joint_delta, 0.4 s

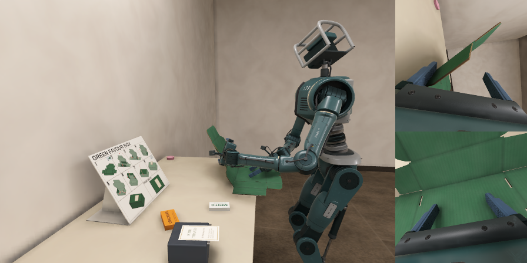R joints 15 14 -75 100 -37 -77 81, 393 3 798, 84 1 -55, 1 -100 0, 110. L joints 22 29 -20 79 117 -60 -18, 532 126 954, 32 -94 -6, -35 -18 92, 109. Torso joints 446. Base. Camera 346 1390 1266, 25 -96 -16, -97 -25 -4

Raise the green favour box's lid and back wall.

R498502503492518508503500 L412530541614506455371499
